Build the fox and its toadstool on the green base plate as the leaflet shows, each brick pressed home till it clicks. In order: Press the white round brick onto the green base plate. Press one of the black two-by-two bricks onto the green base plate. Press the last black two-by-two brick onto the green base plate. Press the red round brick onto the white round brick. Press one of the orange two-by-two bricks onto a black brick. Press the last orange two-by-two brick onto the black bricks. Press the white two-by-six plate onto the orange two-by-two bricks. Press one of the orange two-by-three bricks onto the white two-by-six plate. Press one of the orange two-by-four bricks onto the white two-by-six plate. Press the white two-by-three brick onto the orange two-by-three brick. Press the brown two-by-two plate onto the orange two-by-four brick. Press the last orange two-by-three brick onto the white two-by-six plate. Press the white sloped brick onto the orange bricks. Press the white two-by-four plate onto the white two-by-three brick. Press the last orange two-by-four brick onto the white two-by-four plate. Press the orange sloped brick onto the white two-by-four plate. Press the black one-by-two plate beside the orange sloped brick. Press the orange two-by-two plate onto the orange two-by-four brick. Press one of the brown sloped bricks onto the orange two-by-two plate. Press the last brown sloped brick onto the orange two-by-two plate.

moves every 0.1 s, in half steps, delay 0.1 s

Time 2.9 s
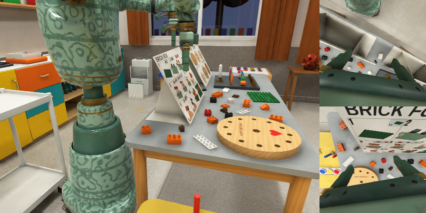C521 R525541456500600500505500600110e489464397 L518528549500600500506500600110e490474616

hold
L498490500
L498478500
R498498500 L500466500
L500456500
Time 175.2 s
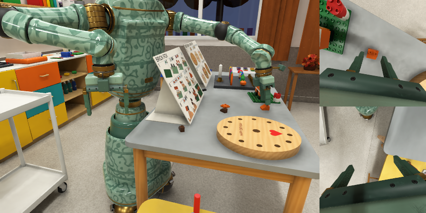C521 R457571413500600500599500514110e387498418 L622587484521598499492500400047e582510547

hold
L500510502500502500500
L498522502500504500500
L498528502
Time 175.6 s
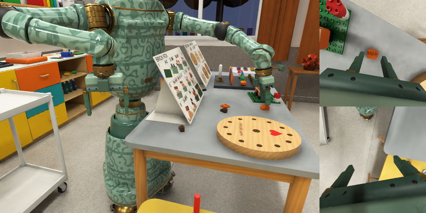C521 R457571413500600500599500514110e387498418 L622588484521598499492500400047e582511547

L500524500
L500518500
L500510500
hold
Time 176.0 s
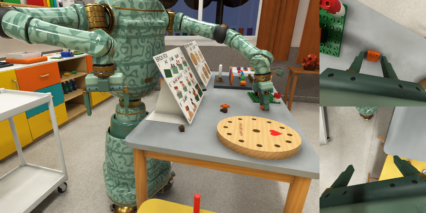C521 R457571413500600500599500514110e387498418 L622594484521598498490500400047e581514546

hold
hold
L500498502500500500460
L500500502500500500460
L500500500500500500461
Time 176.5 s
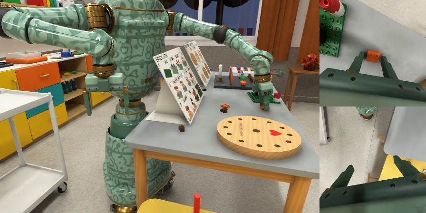C521 R457571413500600500599500514110e387498418 L622594484521598498490500400039e581515546

hold
hold
hold
L500480502
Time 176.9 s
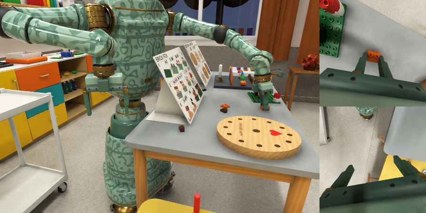C521 R457571413500600500599500514110e387498418 L622594484521598498490500400031e581515546

L500456502
L500424502
L500404502e517436519
L501392506500504502500
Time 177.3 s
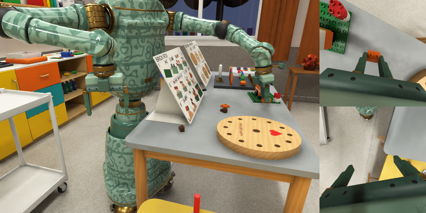C521 R457571413500600500599500514110e387499418 L622586484521598498490500400031e583509548

L503396515500510502500
L510420534500532500500
L515450553502552500500
L519476566502562502500
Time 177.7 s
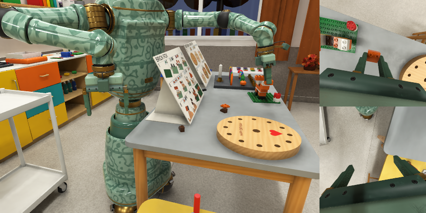C521 R457571413500600500599500514110e387499418 L623564489521598494474500403031e586496557

L518490570500564502500
L520494573500564502500
L520494573500562500500
L518496572500562500500
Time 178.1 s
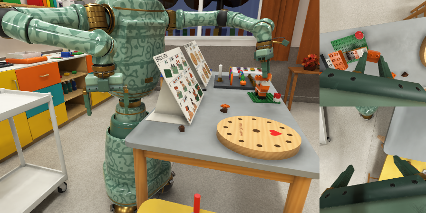C521 R457571413500600500599500514110e387499418 L627562504515598486433500426031e588494574

L517496574500564500500
L517496574500564502500
L517494574500564502500
L519496575500564500500
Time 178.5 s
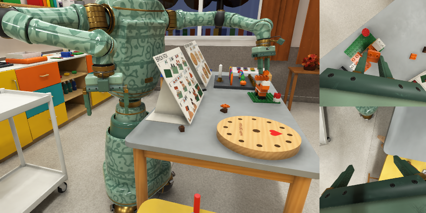C521 R457571413500600500599500514110e387499418 L631561520507598480406500465031e587494588

L518498572500562500500
L515502564502556500500
L511504551502546500500
L507508532500528500500
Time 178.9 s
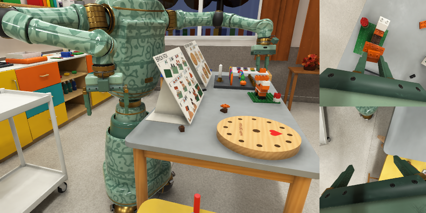C521 R457571413500600500599500514110e387499418 L634561533499598479400500503031e585494596

L502510513500512500500
hold
L500500500
hold
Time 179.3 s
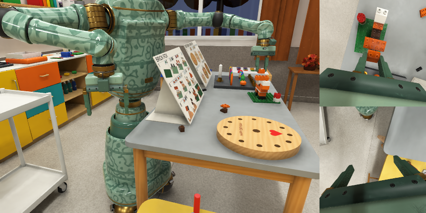C521 R457571413500600500599500514110e387499418 L635562537496598479401500516031e585495597

hold
L500506502
L499512504
L499518504
L500518502
